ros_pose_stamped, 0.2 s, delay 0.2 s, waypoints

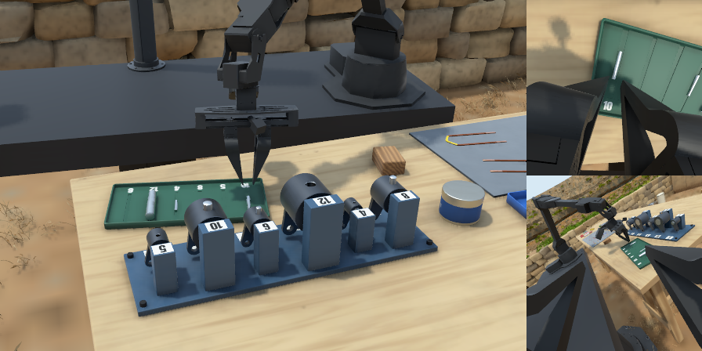R 262 -272 197, 36 93 -8, 91 -36 -20, 66. L 429 117 42, 21 -3 -98, -14 -99 0, 14. Camera 1215 -41 480, -86 20 -48, 22 97 1
right_pose: {position: {x: 0.2620, y: -0.2721, z: 0.1970}, orientation: {x: -0.644, y: -0.355, z: -0.518, w: 0.438}}
right_gripper: {position: 0.0660}
left_pose: {position: {x: 0.4292, y: 0.1170, z: 0.0422}, orientation: {x: 0.992, y: -0.072, z: 0.107, w: 0.006}}
left_gripper: {position: 0.0140}

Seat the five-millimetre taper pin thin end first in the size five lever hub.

right_pose: {position: {x: 0.2622, y: -0.2723, z: 0.1970}, orientation: {x: -0.644, y: -0.353, z: -0.518, w: 0.439}}
left_pose: {position: {x: 0.4291, y: 0.1156, z: 0.0380}, orientation: {x: 0.992, y: -0.072, z: 0.107, w: 0.006}}
